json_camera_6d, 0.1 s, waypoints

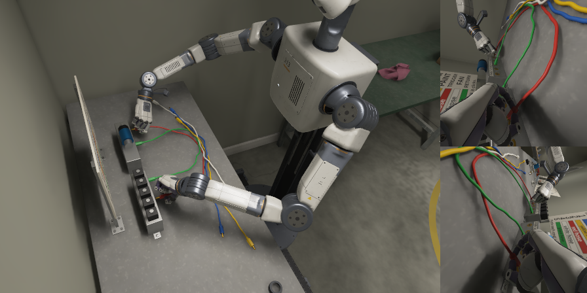R -363 -74 1317, -56 68 47, 42 72 -55, 3, tips 18 34 106, 18 58 107, 6 45 62, -10 43 55, -22 42 50. L -215 190 1115, -56 69 46, 43 72 -55, 3, tips 18 -34 106, 20 -58 108, 7 -45 62, -10 -44 55, -22 -43 50. Base. Camera 1026, 9 -64 -76
{"right": {"position": [-0.363, -0.074, 1.317], "rotation": [0.714, 0.116, 0.691, 0.419, 0.720, -0.553], "gripper": 0.003, "thumb": [0.018, 0.034, 0.106], "index": [0.018, 0.058, 0.107], "middle": [0.006, 0.045, 0.062], "ring": [-0.010, 0.043, 0.055], "little": [-0.022, 0.042, 0.050]}, "left": {"position": [-0.215, 0.190, 1.115], "rotation": [0.707, 0.107, 0.699, 0.434, 0.715, -0.548], "gripper": 0.003, "thumb": [0.018, -0.034, 0.106], "index": [0.020, -0.058, 0.108], "middle": [0.007, -0.045, 0.062], "ring": [-0.010, -0.044, 0.055], "little": [-0.022, -0.043, 0.050]}, "base": [0.000, 0.000, 0.000]}

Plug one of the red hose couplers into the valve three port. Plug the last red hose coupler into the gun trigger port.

{"right": {"position": [-0.369, -0.071, 1.315], "rotation": [0.724, 0.084, 0.685, 0.433, 0.717, -0.546], "gripper": 0.000, "thumb": [0.018, 0.041, 0.102], "index": [0.020, 0.051, 0.104], "middle": [0.006, 0.044, 0.063], "ring": [-0.010, 0.043, 0.055], "little": [-0.022, 0.042, 0.050]}, "left": {"position": [-0.221, 0.191, 1.113], "rotation": [0.702, 0.085, 0.707, 0.457, 0.708, -0.538], "gripper": 0.000, "thumb": [0.019, -0.041, 0.102], "index": [0.020, -0.049, 0.103], "middle": [0.007, -0.045, 0.062], "ring": [-0.010, -0.043, 0.056], "little": [-0.022, -0.042, 0.050]}, "base": [0.000, 0.000, 0.001]}
